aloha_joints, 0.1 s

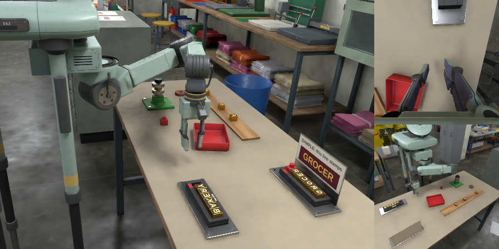R joints -22 105 72 127 67 95 -16, 473 -254 81, 0 -1 -100, -100 6 0, 35. Torso joints 562. Base. Camera 88 -1181 612, 33 84 -42, 94 -34 5
[-0.375, 1.824, 1.252, 2.224, 1.177, 1.654, -0.275, 0.29, 0.562, 0.000, 0.000, 0.000]

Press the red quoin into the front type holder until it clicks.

[-0.539, 1.773, 1.191, 2.314, 1.163, 1.698, -0.193, 0.29, 0.562, 0.000, 0.000, 0.000]
